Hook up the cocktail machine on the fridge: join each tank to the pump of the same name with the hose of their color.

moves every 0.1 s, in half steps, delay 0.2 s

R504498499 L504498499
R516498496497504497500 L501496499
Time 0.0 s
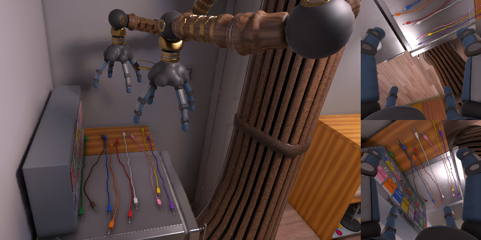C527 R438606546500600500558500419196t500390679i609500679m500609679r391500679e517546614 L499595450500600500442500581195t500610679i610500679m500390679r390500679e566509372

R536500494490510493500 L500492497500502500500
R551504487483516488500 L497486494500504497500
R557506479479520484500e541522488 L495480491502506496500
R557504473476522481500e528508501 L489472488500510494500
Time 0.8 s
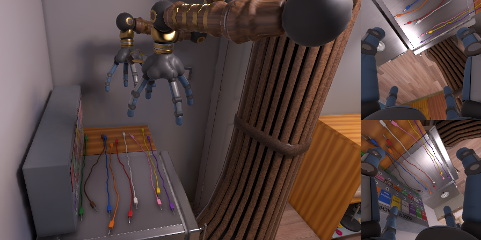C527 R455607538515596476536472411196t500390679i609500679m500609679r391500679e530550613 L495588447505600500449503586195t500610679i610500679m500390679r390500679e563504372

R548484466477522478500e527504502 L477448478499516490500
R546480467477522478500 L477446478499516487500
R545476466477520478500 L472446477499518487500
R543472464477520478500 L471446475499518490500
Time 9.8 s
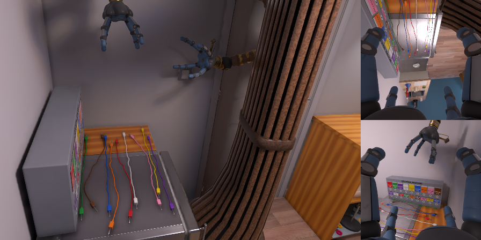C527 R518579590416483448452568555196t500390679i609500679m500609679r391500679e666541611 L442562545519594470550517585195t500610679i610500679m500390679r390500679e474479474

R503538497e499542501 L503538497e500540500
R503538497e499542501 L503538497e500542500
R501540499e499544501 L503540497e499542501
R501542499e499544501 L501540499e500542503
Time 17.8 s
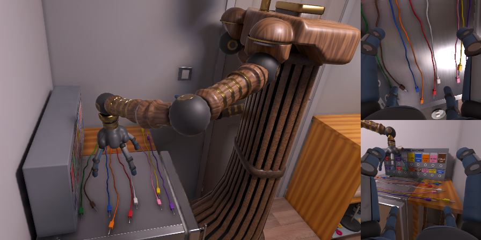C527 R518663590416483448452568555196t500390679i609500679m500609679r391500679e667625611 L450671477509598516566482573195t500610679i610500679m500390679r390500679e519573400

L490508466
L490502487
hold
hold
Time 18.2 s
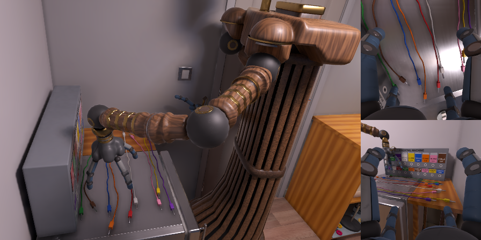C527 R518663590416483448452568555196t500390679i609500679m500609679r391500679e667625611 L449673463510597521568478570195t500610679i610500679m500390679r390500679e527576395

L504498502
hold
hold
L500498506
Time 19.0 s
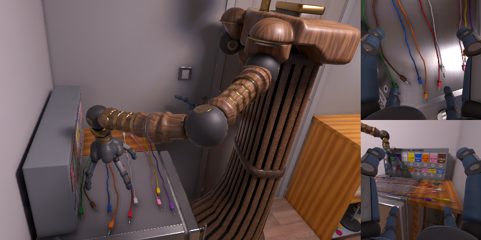C527 R518663590416483448452568555196t500390679i609500679m500609679r391500679e667625611 L449673463510597521568478570195t500610679i610500679m500390679r390500679e527576396

hold
L501500501
L494506500
L487516498
L479528495
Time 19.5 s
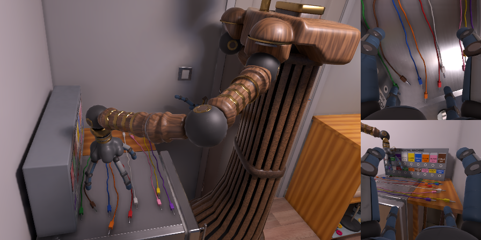C527 R518663590416483448452568555196t500390679i609500679m500609679r391500679e667625611 L449673463510597521568478570195t500610679i610500679m500390679r390500679e526576396

L475540494
L478548494
L486550497
L494540500
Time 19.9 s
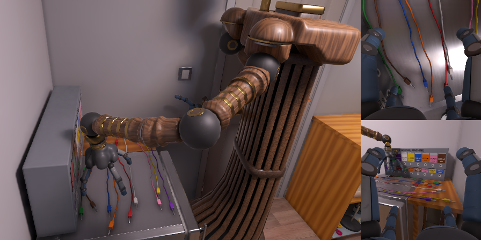C527 R518663590416483448452568555196t500390679i609500679m500609679r391500679e667625611 L443681462511597521568477570195t500610679i610500679m500390679r390500679e523580399

L499530501
L501518501
L504508502
L514502503
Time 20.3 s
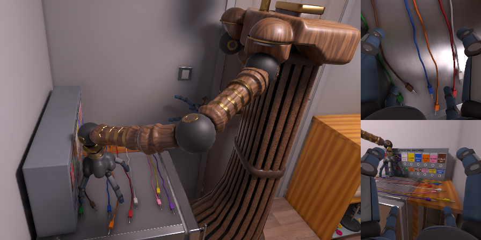C527 R518663590416483448452568555196t500390679i609500679m500609679r391500679e667625611 L442690461511597521568478570195t500610679i610500679m500390679r390500679e521585401

L525500506
L534498507
L537498507
L539498507
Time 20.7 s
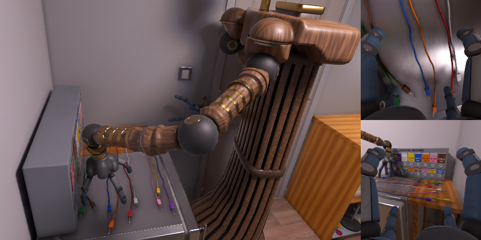C527 R518663590416483448452568555196t500390679i609500679m500609679r391500679e667625611 L445691462510597521568478570195t500610679i610500679m500389679r390500679e523586400

L539498507
L534498507m499501501
L527496505t500497500i497500500m499504501r503500500
L515482505t500491500i492500500m500509500r509500500
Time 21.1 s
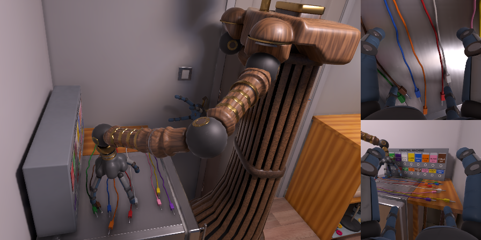C527 R518663590416483448452568555196t500390679i609500679m500609679r391500679e667625611 L453691463510597521568479570195t500610679i610500679m500389679r390500679e528585397

L506464506t500488500i489500500m500512500r512500500e507490493
L508442512t500490500i490500500m500510500r511500500
L514424520t500493500i490500500m500511500r511500500
L522410532t500495500i491500500m500509500r504500500
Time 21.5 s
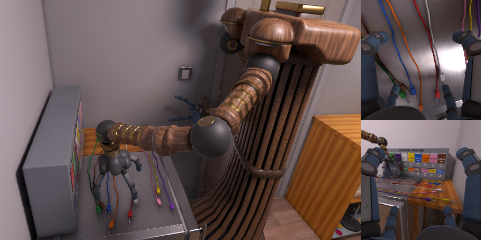C527 R518663590416483448452568555196t500390679i609500679m500609679r391500679e667625611 L456685464510597521568478570179t500599679i599500680m500401679r401500679e531583395

L529408539t500495500i497500500m500504500r504500500
L530418540t500495500i497500500m500503500r503500500
L529430539t500503500i497500500m500504500r505500500
L522450532t500499501i490500501m500510501r510500501
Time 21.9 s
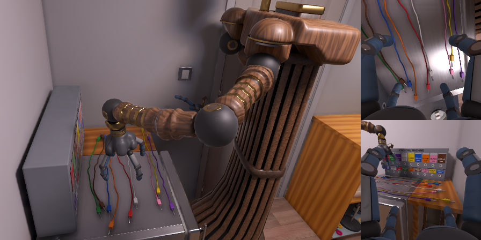C527 R518663590416483448452568555196t500390679i609500679m500609679r391500679e667625611 L461666470509597520568479570162t500591679i591500679m500409679r409500679e532573392

L512468522t500498500i499500500m500500499r501500500
L508484512t500496500i498500500m500502500r503500500
Lt500499499i504500499m500496499r496500499
hold
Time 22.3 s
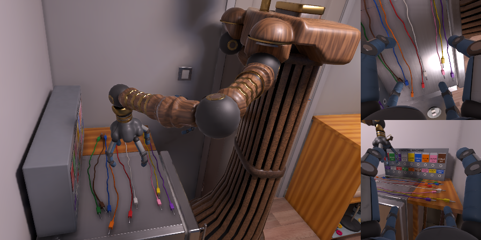C527 R518663590416483448452568555196t500390679i609500679m500609679r391500679e667625611 L465657476510597520568478570155t500589680i586500680m500414679r415500679e532566391

hold
L508490506t500496500i498500500m500503500r503500500
L518482508t500490500i492500500m500509500r509500500
L524476508t500487500i489500500m500513500r512500500
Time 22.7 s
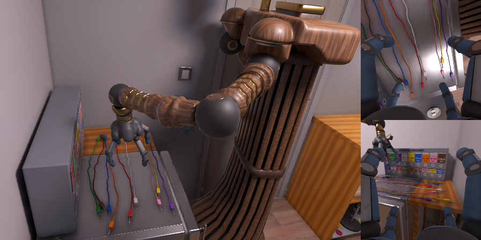C527 R518663590416483448452568555196t500390679i609500679m500609679r391500679e667625611 L465656476510597521568478570157t500589679i588500679m500412679r412500679e532566391

L524476508i489500500m500512500r512500500
L517484506t500495500i489500500m500512500r512500500
Lt500497500i488500500m500512500r512500500
Lt500495500i488500500m500512500r512500500
